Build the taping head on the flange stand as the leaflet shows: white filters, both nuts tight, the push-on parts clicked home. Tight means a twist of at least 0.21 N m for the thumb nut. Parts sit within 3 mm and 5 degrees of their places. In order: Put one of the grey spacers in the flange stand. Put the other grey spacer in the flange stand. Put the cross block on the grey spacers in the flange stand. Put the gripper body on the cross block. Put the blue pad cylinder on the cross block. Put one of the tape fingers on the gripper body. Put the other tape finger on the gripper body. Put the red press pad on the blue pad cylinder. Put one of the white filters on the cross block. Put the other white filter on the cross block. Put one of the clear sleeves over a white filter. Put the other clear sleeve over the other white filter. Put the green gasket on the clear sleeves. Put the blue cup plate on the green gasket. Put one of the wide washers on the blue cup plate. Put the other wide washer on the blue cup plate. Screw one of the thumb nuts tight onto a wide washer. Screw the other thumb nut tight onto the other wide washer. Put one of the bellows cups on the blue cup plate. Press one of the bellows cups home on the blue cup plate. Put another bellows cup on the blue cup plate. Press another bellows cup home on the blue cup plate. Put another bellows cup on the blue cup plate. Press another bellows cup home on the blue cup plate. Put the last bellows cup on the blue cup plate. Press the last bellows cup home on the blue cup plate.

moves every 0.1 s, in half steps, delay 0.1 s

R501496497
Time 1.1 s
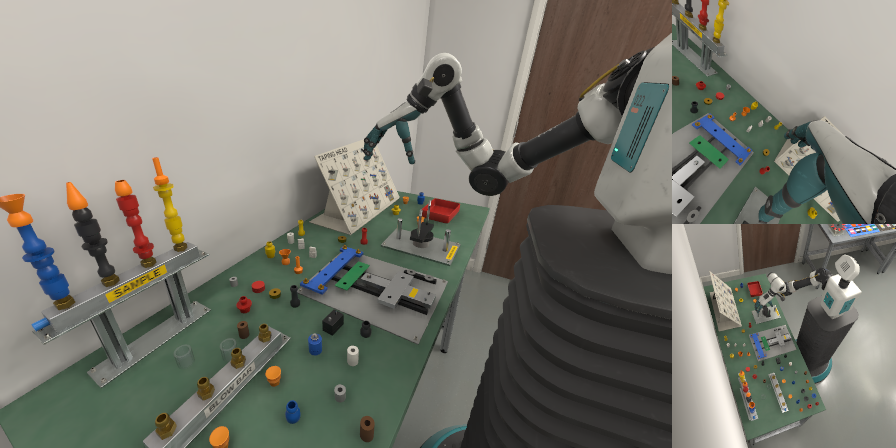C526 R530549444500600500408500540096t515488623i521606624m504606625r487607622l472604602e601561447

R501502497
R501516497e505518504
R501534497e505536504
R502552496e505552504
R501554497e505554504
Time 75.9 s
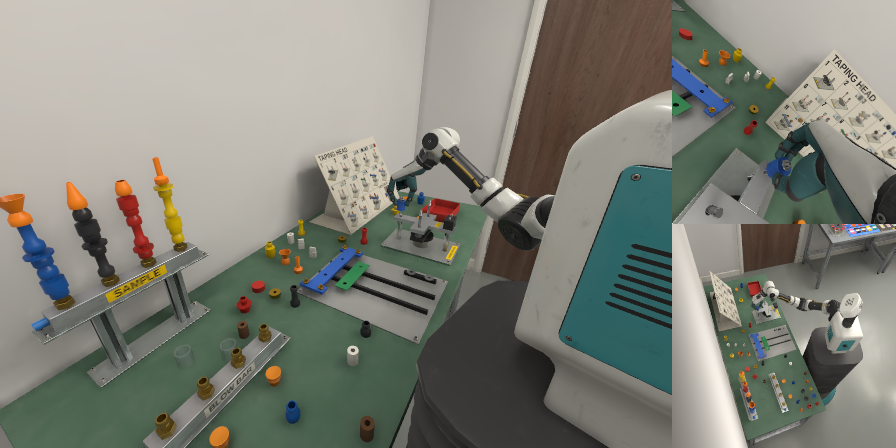C526 R547593476501600500411501545019t513528624i524561625m505564626r490543556l478542551e605578404

R503500497
R504510493t504529489i497486495m500483492
R502514492t504530489
R500512494
R497508497
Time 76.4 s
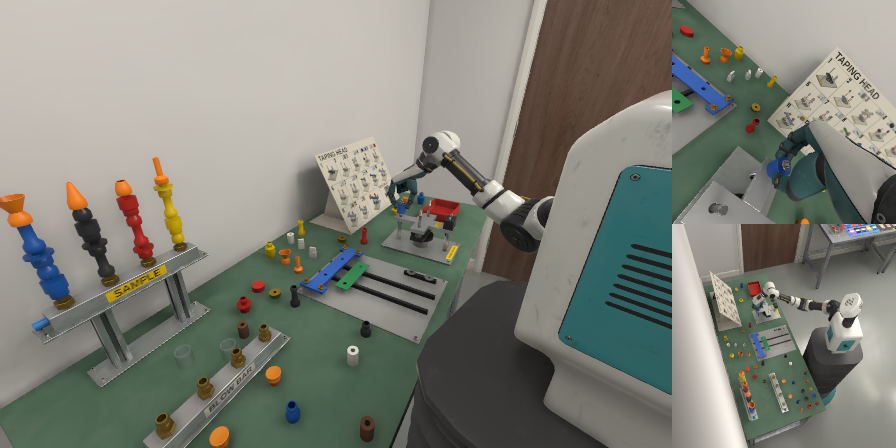C526 R547596475501600500411501545019t514528624i523562625m506564626r490543556l478542551e606579403

R499510498t503526491i499488496m500485493
R499508498
R501502496
hold
hold
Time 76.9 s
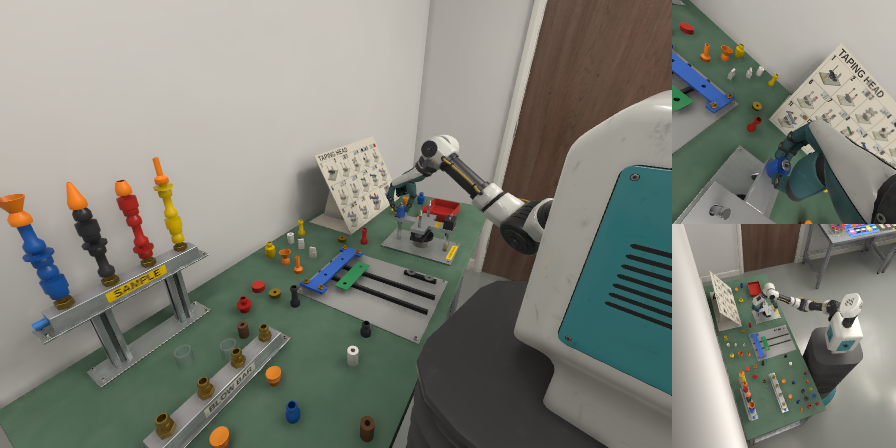C526 R547598475501600500411501545020t514528624i524561625m507564626r490543556l478542551e606580402

hold
R499504498
R501514498
R501518496t504526491
R501522496t505530489i497487495m499484493
R501526498t505533487i497485494m499482492
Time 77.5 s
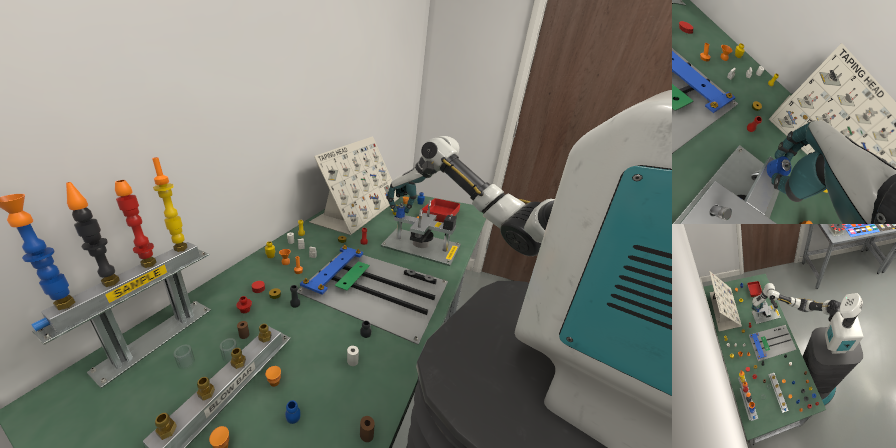C526 R547599475500600501411500545019t514528624i524561625m507564626r490543556l478542551e606580402

R501528498t506536485i497483493m499481491
Rt505536484i498485494
R501524498
R501508498m498481492
R501492498
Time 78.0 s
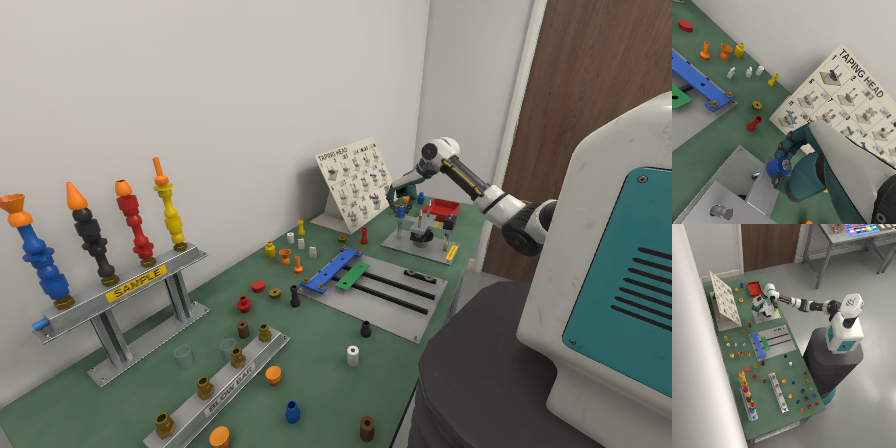C526 R547599475501600501411500545019t514529624i525561625m508564625r490543556l478542551e606580402

R501490498
hold
R500492494
hold
R499492496
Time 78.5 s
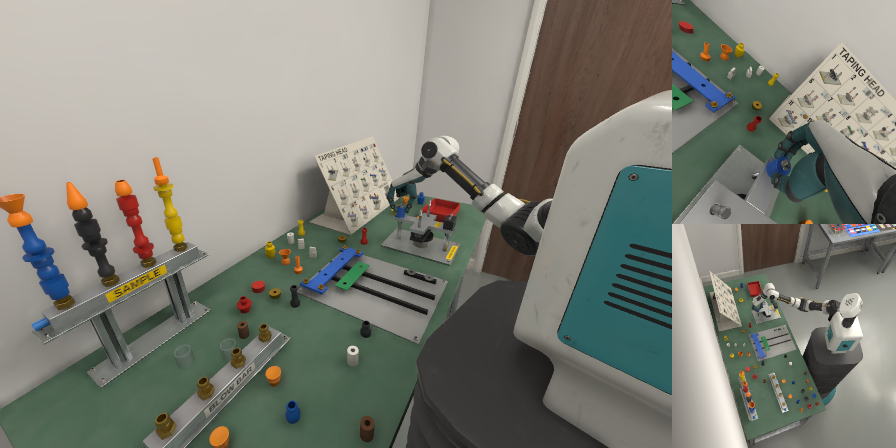C526 R547599475501600500411501545019t514528624i525561625m507564626r490543556l478542551e606580402

hold
Rt502524492i497490497m498487495
Rt500506499i499498499m500497499
R499492498t500499500i500501500m500501500
R501492498t500497500i501503500m501504500
R501486496t500495499i501507500m500506499r500500501l500500501
R501470496t501493499i500510500m500508499r500500503l501498503
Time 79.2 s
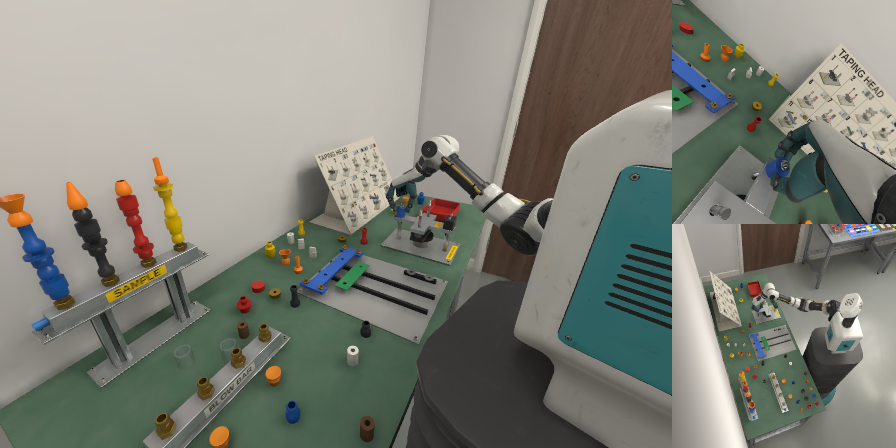C526 R547598475501600500411501545025t514525625i525564625m507567626r490543556l478542551e606579402

R499456498t501495500i499507500m499505500r500499504l501497504
R499450498t501499500r500498506l500499503
R499456496r500499504l500499502
R501472496r500501504l500500502
Rr500500502
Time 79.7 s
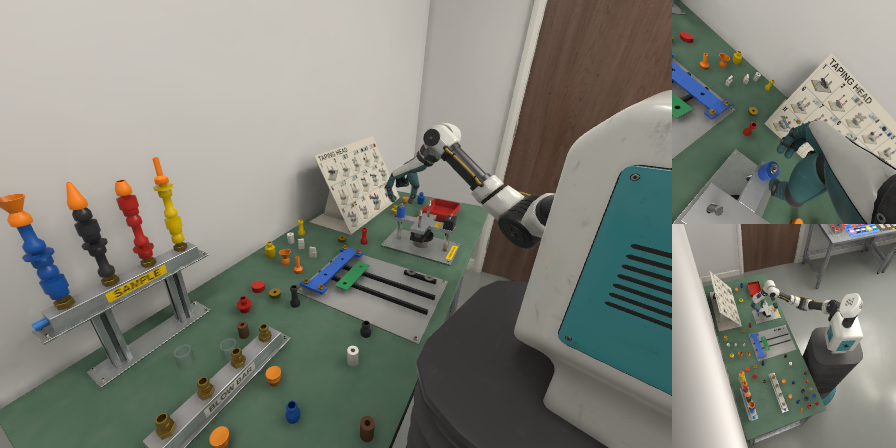C526 R547589475501600500411501545037t515521624i524572625m506573626r490541562l478540555e605576405

Rr500500502l500500502
hold
Rr500500501l500500502
Rt500498501i499503501m500498499
Rt499490502i497513502m499486491
Rt500479501i495524501m499477476r500499501
Rt500473499i494525499m500474460
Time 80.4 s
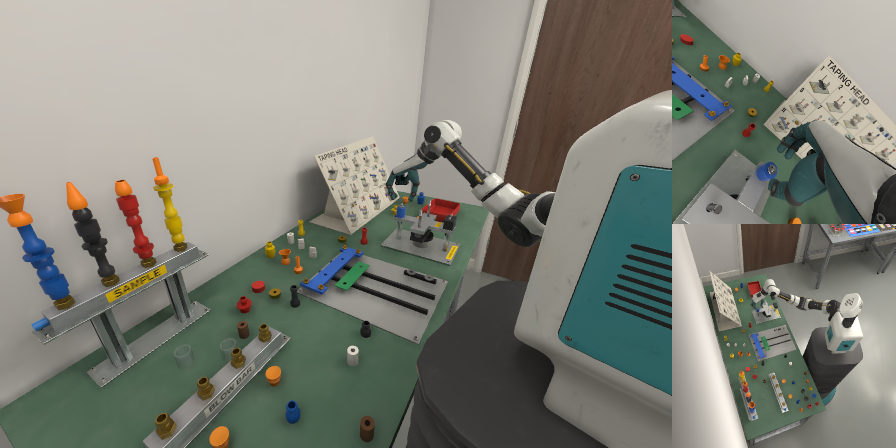C526 R547588475501600500411501545042t515515626i522580627m506563620r490541565l478540559e605576405

Rt500477497i496519497m499486463l501499501
Ri497511497m501494478
Ri497505498m501498492
Rm501500495
Rt500501500i498499500
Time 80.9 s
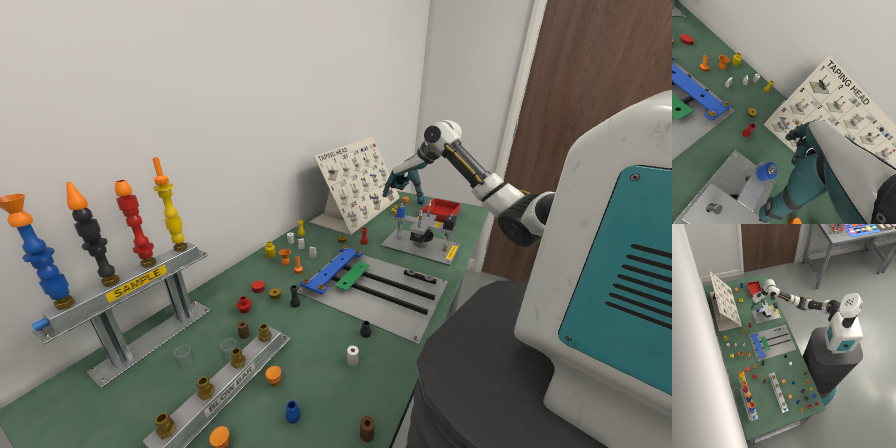C526 R547588475501600500411501545071t515488623i516605624m506542578r490540566l479539560e605576405

R482500491t500517502i499482502
R453508481500498500500
R425516472t500514501i500486501
R410522466500496500500t500510500i500490500
R402524464t500510500i500490500
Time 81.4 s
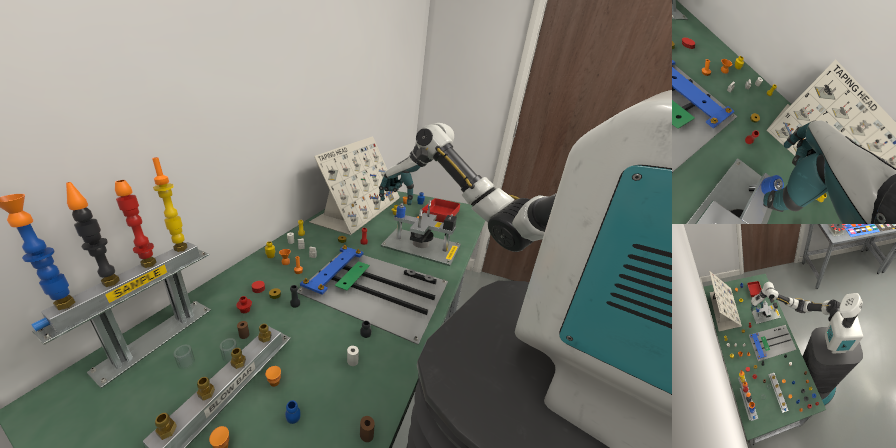C526 R537591472501600500410501544045t515505625i515587626m506544575r490540566l479539560e592580402

R400524463502496501500t500512500i500490500
R402522464502496501500t500510500i500490500
R402524464t500509500i500494500
R402524464500496500500t501501499i501494499
R402524464t502513497i502484496m500500497r500500498l500501498
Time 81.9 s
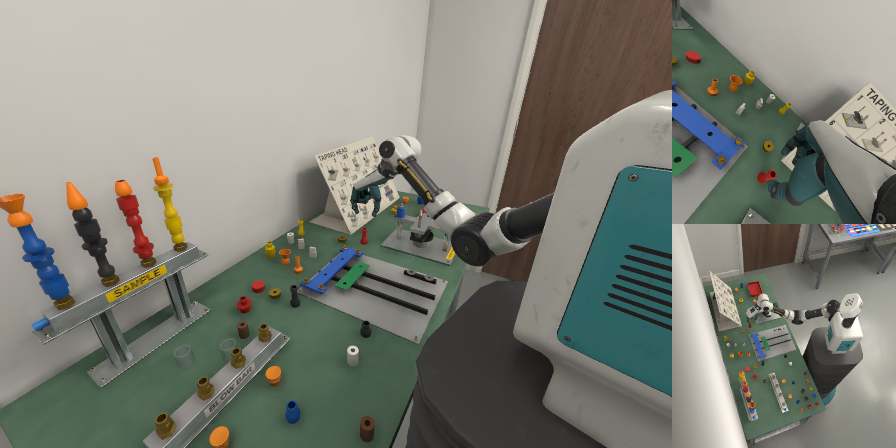C526 R512598463501600500409501541023t514520625i515573626m506544574r490540566l479539560e569582392

R402524464502496501500t501504499i501495499m500500499r500500499l500501500
R401524461502496501500t501511498i501491498m500500498r500500498l500500498
R404522464t499495501i499509502m500500502r500500501l500500501
R410522466502498501500
R421520471502498501500
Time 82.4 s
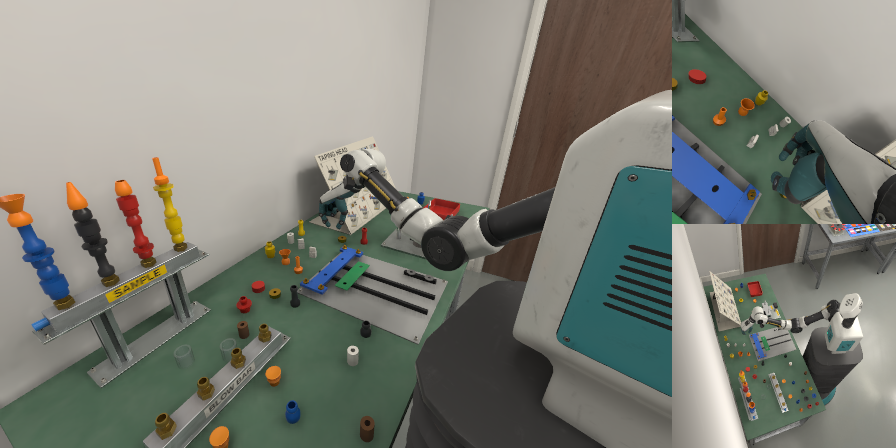C526 R488605455501600500408501538013t516527623i516566625m506543573r490540565l479539559e552578384

R432516474500496500500
R453508481
hold
R495498495
hold
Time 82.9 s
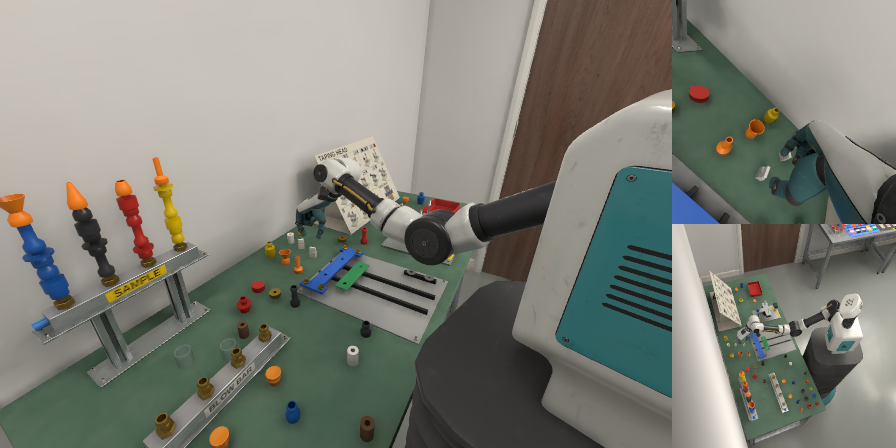C526 R476608451501600500407501537021t515522624i515571625m506544574r490540566l478539559e546574382

hold
R501524496502498501500
R503550497502494501500
R503564497
R502554499
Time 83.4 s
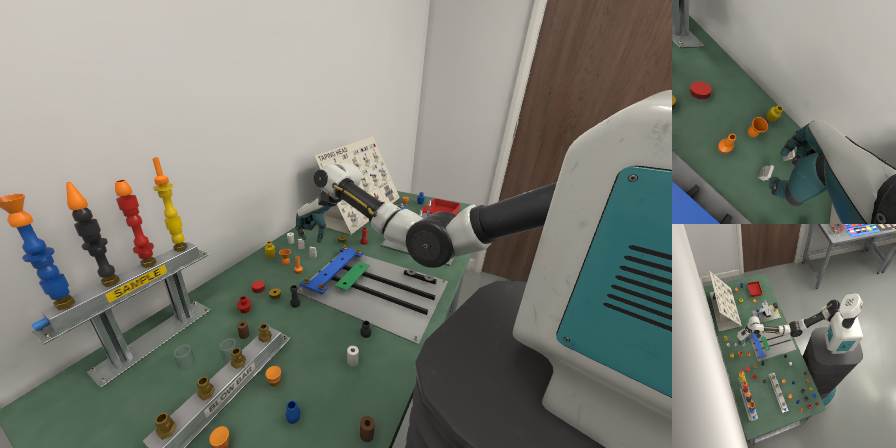C526 R476615450501600501406501534021t515522624i515571625m506544574r490540566l478539559e547575381

R501544498
R501534498
R501516498
R501504496
hold
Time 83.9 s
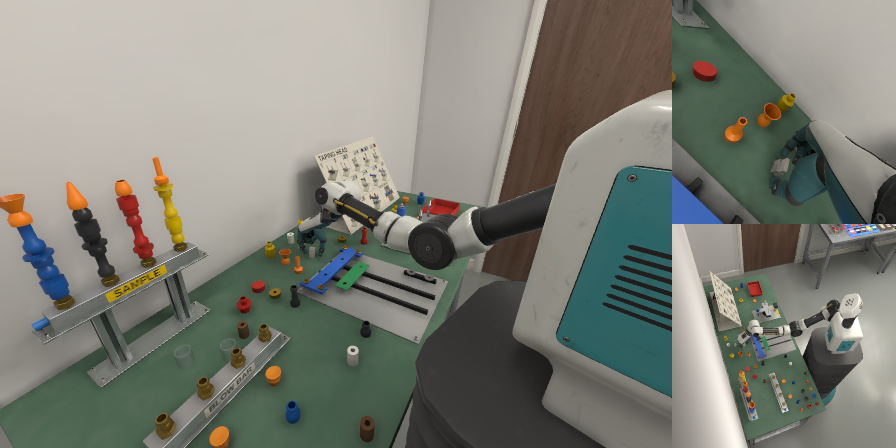C526 R476624451501600501406500534021t515522624i515571625m506544574r490540566l478539559e548576381

hold
hold
Rt500505500i499495500
hold
Ri500495500
Rt500504500i500494500
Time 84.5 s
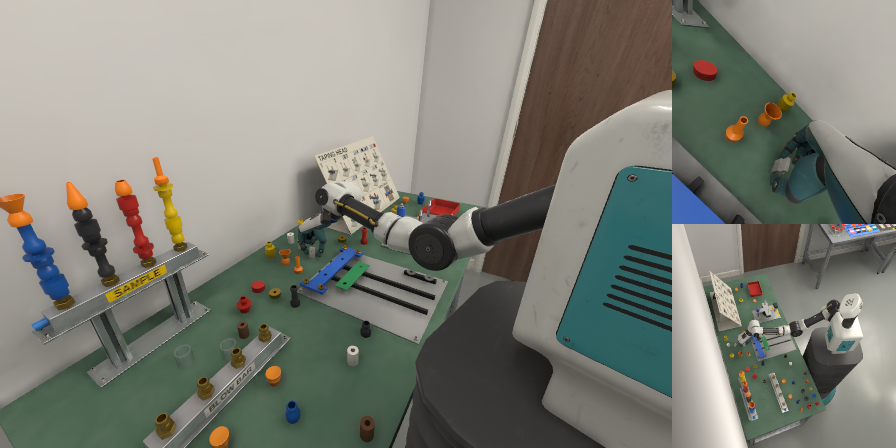C526 R476624451501600501406500534014t515527624i515567625m507544574r490540566l478539559e548576381

hold
Rt500503500i501495500
Rt500503500i501494500
Rt500501500i500498500
Rt501511497i502488496m500500499r500500499l500500499
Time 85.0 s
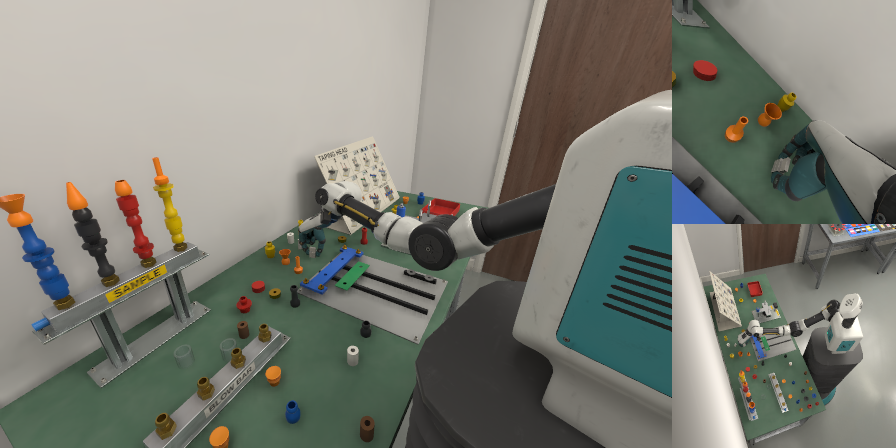C526 R476624451501600501406500534009t515529624i516561626m507544574r490540566l478539559e548576381

Rt502524491i504476489m500500497r500500497l500500497
Rt504534485i506468483l501500497
Rm500500497r500500497
R501482498t507533486i502468483m500500497r500500497l501501498
R505454497m500500497l501501498
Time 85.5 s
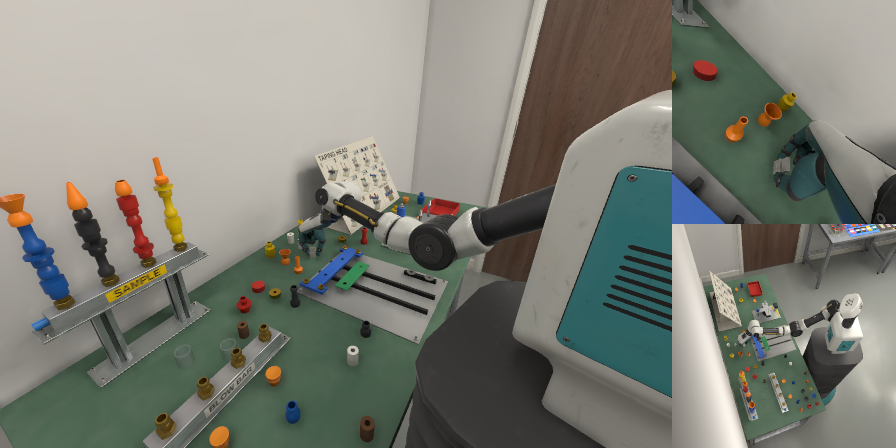C526 R476624451501600501406500534005t511531624i517559625m507544570r490540562l479540556e548576381

R520432493t509533485i505469484m500500497r500500497l500500498
R545424487500502500500t509534484m500500497r500500497l500500498
R564432484500504500500
R571440483500504500500t506533485m500500497r500501498l500501498
R566450484499504498500
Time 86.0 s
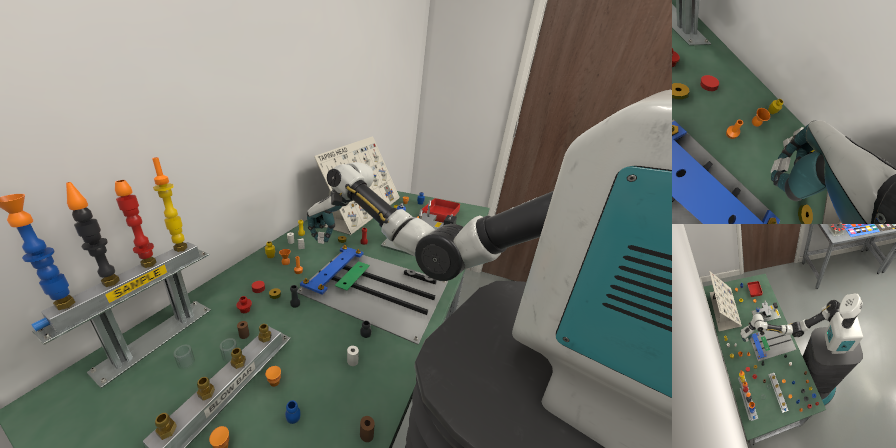C526 R487608448500600502407499536005t517532624i516560625m507544566r490540558l479541553e553583379

R557456486499504498500m500500497r500501498l500501498
R542468488
R522484494
Rm500501499r499502499
hold
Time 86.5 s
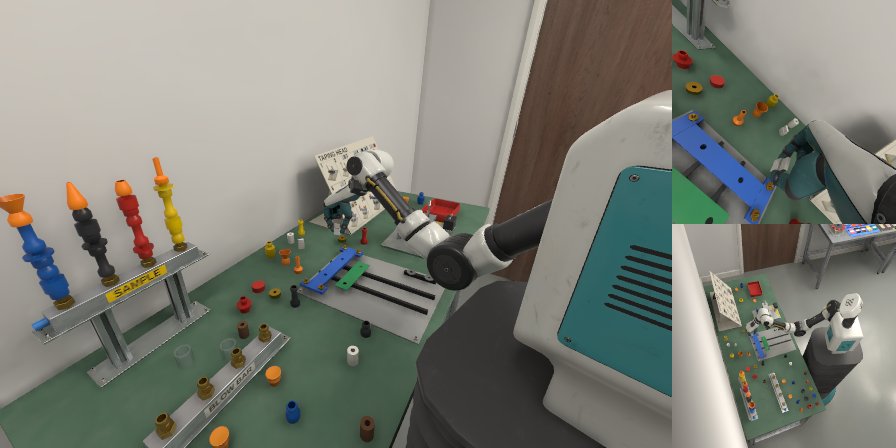C526 R496602447501600501407500538006t517532624i516560625m507544563r490542556l478541551e558586379

R499496498
hold
B497495495
B491486486
B485476478
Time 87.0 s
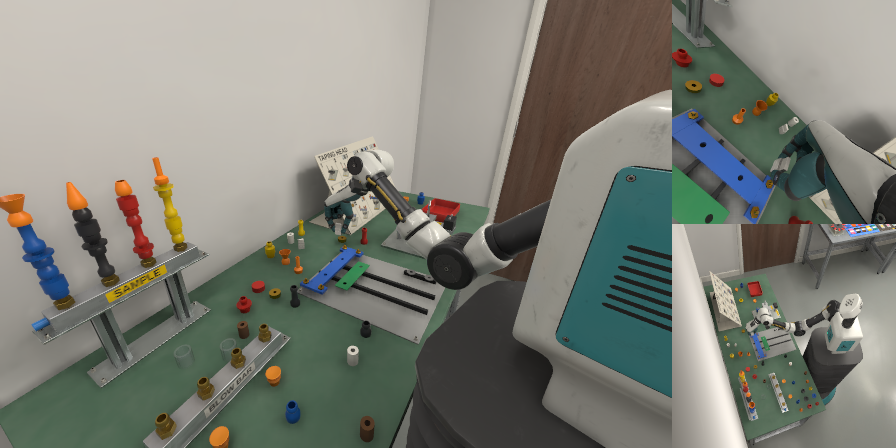C526 R500602448502600501408501539006t517532624i516560625m507545563r490543556l478542551e561586379

B480470473
B479468471
B481471472
B485477478
B491486487
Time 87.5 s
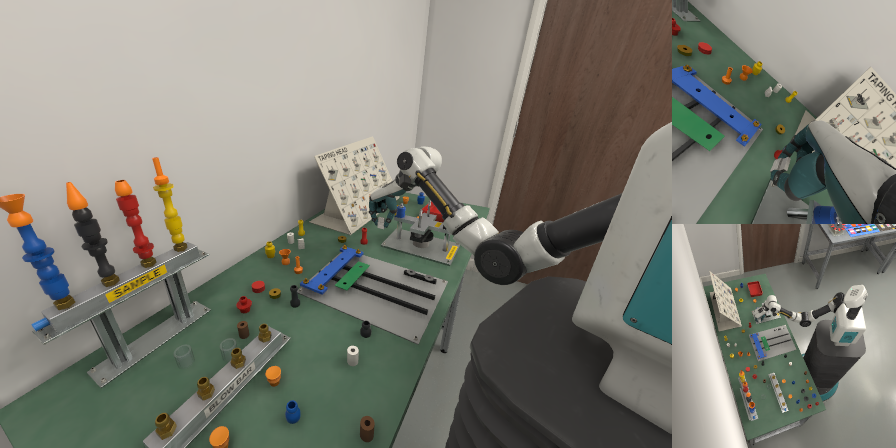C526 R534602457501600501412500548006t517532624i516560625m507545563r490543556l478542551e586586382

Rt502532485i506468483
hold
hold
hold
R508496499
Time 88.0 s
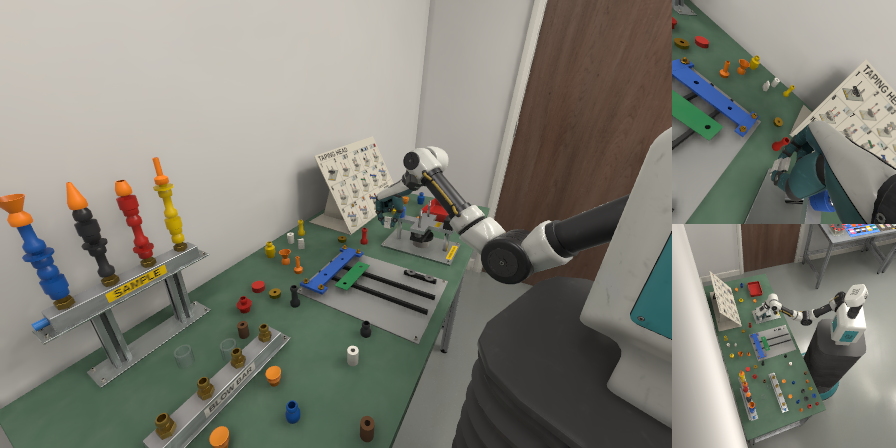C526 R534602457501600501413501549006t516532624i516560625m507545563r490543556l478542551e588586382

hold
hold
hold
hold
hold
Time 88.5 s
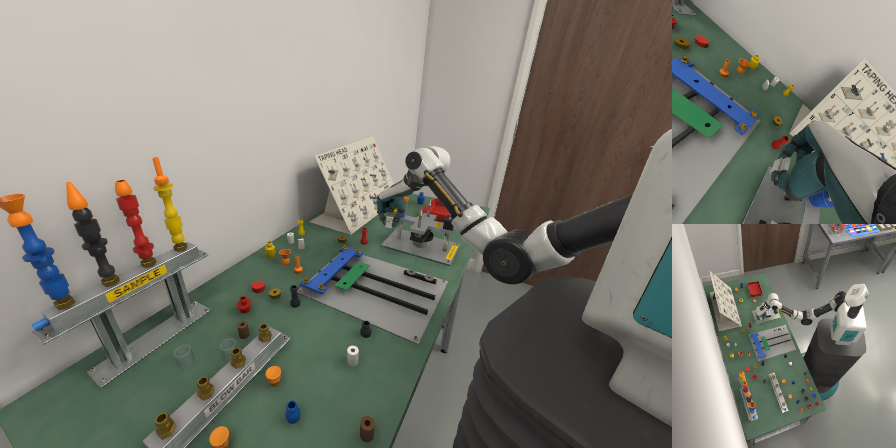C526 R535602457501600501413501549006t516532624i516560625m507545563r490543556l478542551e588586382

hold
R500464498
R503432496
R508404497
R523404497
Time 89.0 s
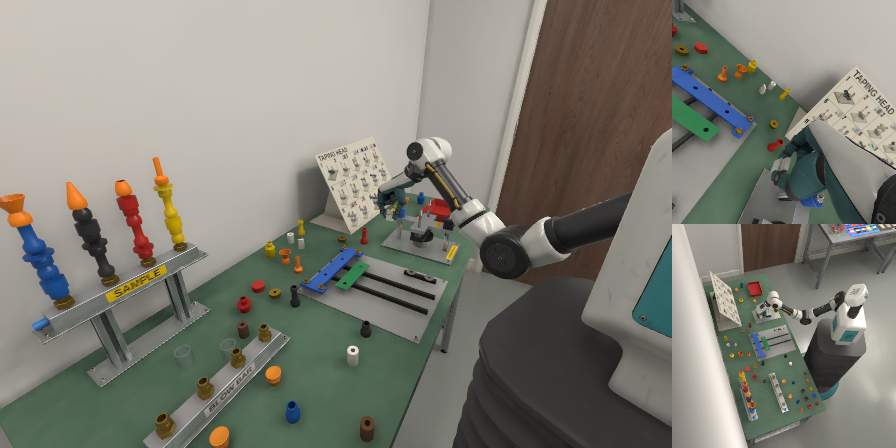C526 R536591457501600501413500549006t516532624i516560625m507545563r490543556l478542551e586582385

R555428499500502500500
R587460500
R607488499500504498500
R611494499
R609496499500504500500
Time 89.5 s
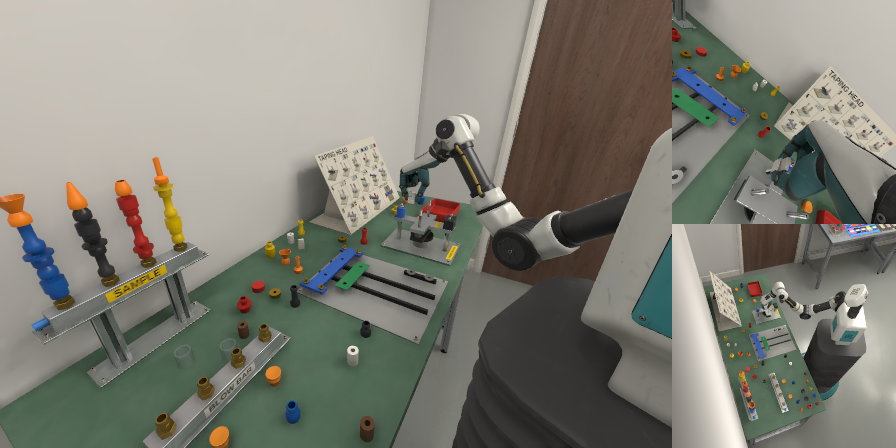C526 R556582458501600502414500551006t516532624i516560625m507545563r490543556l478542551e602585392

R607496499
R601500498498504500500
R593506499
R565522497
R537536497
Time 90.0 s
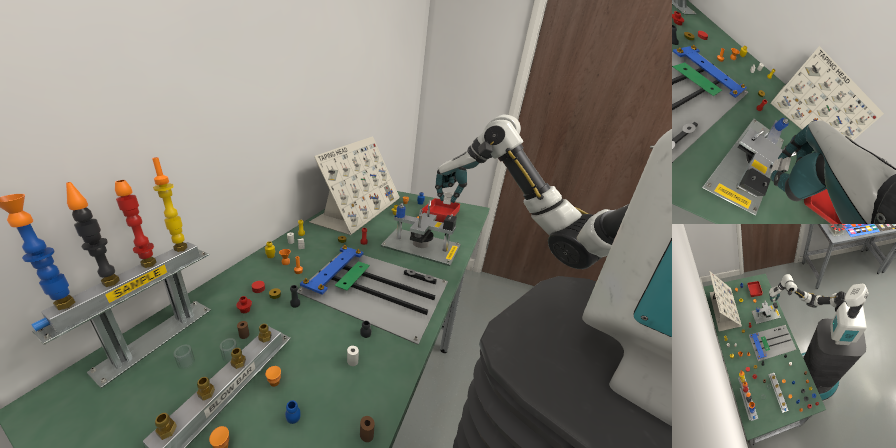C526 R580584458502600501415501553006t516532624i516560625m507545563r490543556l478542551e637584396

R513530496
hold
hold
hold
hold
hold
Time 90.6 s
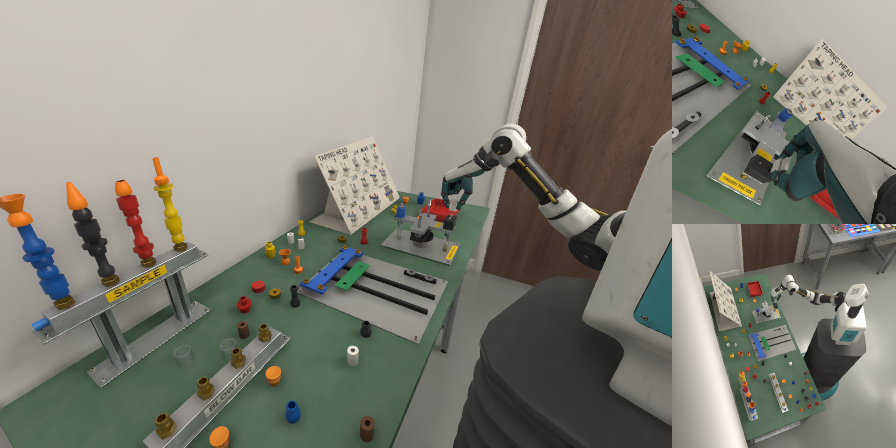C526 R582588458501600501415501553006t516532624i516560625m507545563r490543556l478542551e642585394

R500506498
R500514498
R501516496500498500500
R500510498
R500506498
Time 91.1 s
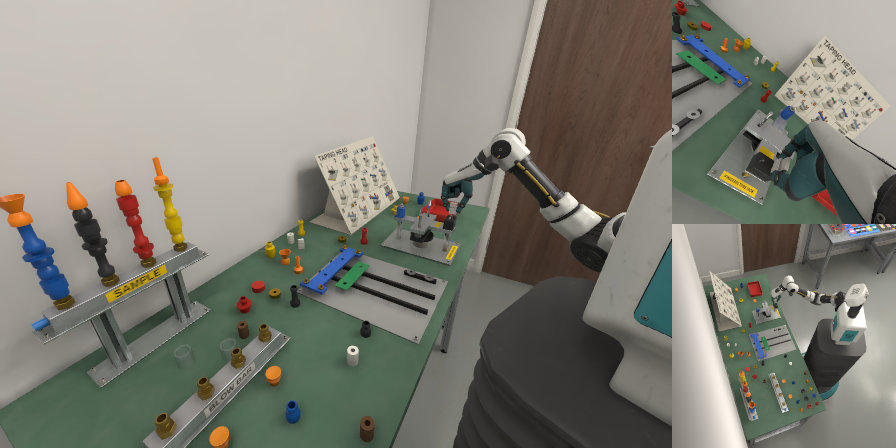C526 R582591458501600501415501552006t516532624i516560625m507545563r490543556l478542551e643586392

R498508498
hold
hold
hold
R500506498
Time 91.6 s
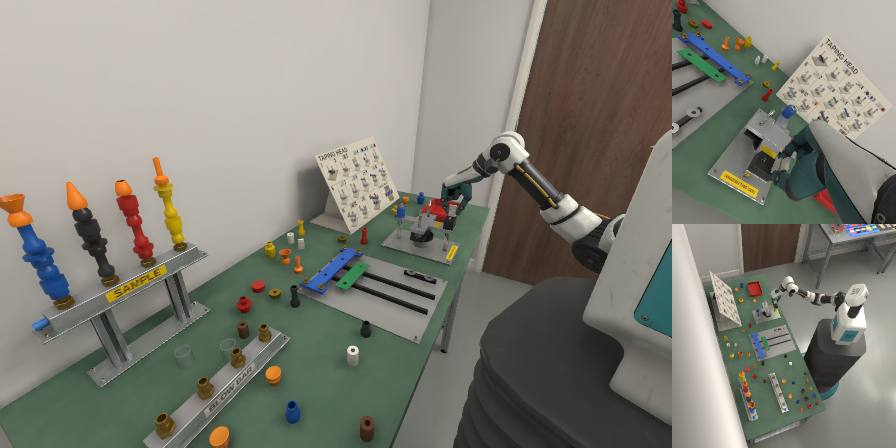C526 R582593458501600501415501552006t516532624i516560625m507545563r490543556l478542551e642586392

R501514496
R499518496
R500520498
R500522498
R500524498
